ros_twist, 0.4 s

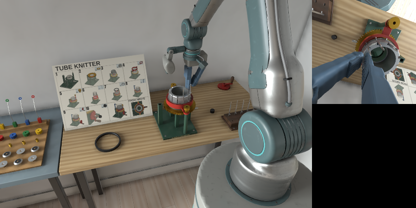R 475 156 198, 2 1 -100, -29 96 0, 4. Base. Camera -370 258 727, 80 4 -60, 4 -100 -3

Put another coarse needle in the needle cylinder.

twist: {linear: {x: -0.002, y: 0.002, z: -0.018}, angular: {x: 0.00, y: 0.00, z: 0.00}}
gripper: {position: 0.000}
cmd_vel: {linear: {x: 0.000, y: 0.000}, angular: {z: 0.000}}
